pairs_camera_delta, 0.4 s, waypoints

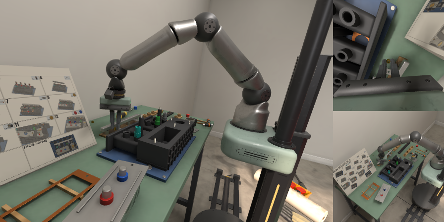R -209 61 666, -11 96 26, -99 -8 -13, 10. Base. Camera 311, 12 -96 -26

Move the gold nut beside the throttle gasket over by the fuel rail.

position x=-7 y=+20 z=+5 rotation rx=-0.1 ry=-0.4 rz=+0.4 grip=-10 | base forward=+0 left=+1 turn_left=+0.0
